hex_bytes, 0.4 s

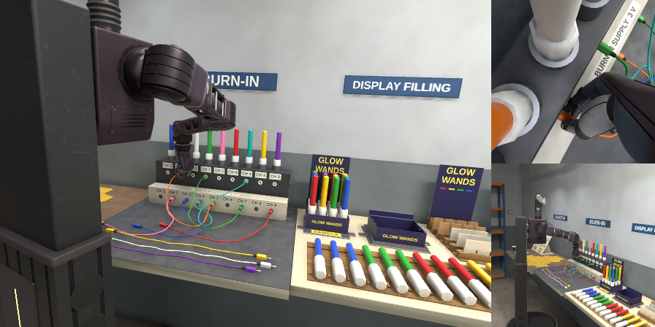R -264 290 1107, -57 76 32, 73 64 -23, 6, tips 11 30 104, 18 48 106, 5 49 105, -9 36 47, -18 35 43. Base. Camera 421, 1 20 98, 100 -5 0

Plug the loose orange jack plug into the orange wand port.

7D480680082D7FA7D0DCB7B86A088581C8DD8488088B2843800800800800800800800800800
